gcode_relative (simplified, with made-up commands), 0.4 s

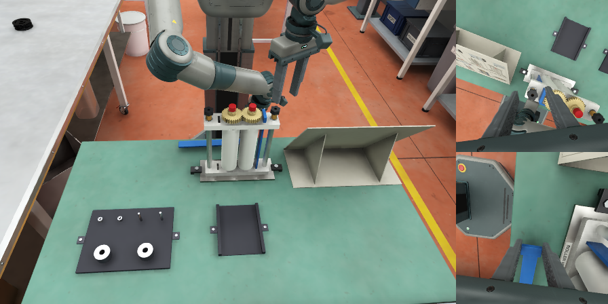R 386 44 799, 0 -17 -98, 100 -1 0, 41. L 531 108 1123, -1 0 -100, 50 -87 0, 54. Base. Camera 1172 -111 1602, -67 7 -74, 7 100 4

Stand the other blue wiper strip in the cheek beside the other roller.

T1 G91 G1 X0.6 Y-27.2 Z83.9 A12.6 B0.1 C0.0 S30.6
T2 G91 G1 X0.2 Y-0.3 Z-0.1
